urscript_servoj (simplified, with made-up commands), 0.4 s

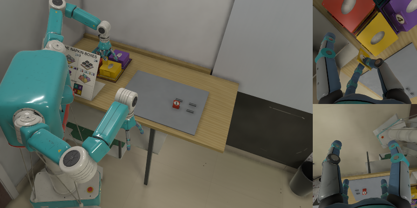R joints 89 69 -60 108 -72 103 143, 416 -260 1136, 0 0 -100, -15 99 0, 126, tips 0 -73 124, 73 0 123, 0 73 123, -72 0 123. L joints 62 116 -72 122 -76 72 87, 298 504 1005, -1 0 -100, 40 92 0, 0, tips 0 6 123, 83 0 118, 0 -7 123, -83 0 118. Torso joints 467. Base. Camera 393 -961 2023, 14 70 -70, 99 -10 9
right: servoj([1.5592, 1.2020, -1.0466, 1.8853, -1.2613, 1.7934, 2.4968])
right: rq_move(0)
right: set_thumb([0.000, -0.073, 0.124])
right: set_index([0.073, 0.000, 0.123])
right: set_middle([0.000, 0.073, 0.123])
right: set_ring([-0.072, 0.000, 0.123])
left: servoj([1.0752, 2.0217, -1.2607, 2.1313, -1.3261, 1.2568, 1.5172])
left: rq_move(255)
left: set_thumb([0.000, 0.006, 0.123])
left: set_index([0.083, 0.000, 0.118])
left: set_middle([0.000, -0.007, 0.123])
left: set_ring([-0.083, 0.000, 0.118])
set_torso([0.467])
set_base([0.000, 0.000, 0.0000])

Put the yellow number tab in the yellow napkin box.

right: servoj([1.5591, 1.2006, -1.0474, 1.8830, -1.2621, 1.7934, 2.4954])
right: rq_move(1)
right: set_thumb([0.000, -0.072, 0.124])
right: set_index([0.072, 0.000, 0.123])
right: set_middle([0.000, 0.072, 0.124])
left: servoj([1.0652, 1.9871, -1.2621, 2.1251, -1.3480, 1.2466, 1.5437])
left: set_thumb([0.000, 0.001, 0.120])
left: set_middle([0.000, 0.001, 0.119])
left: set_ring([-0.082, 0.000, 0.118])
set_base([-0.002, 0.000, 0.0006])
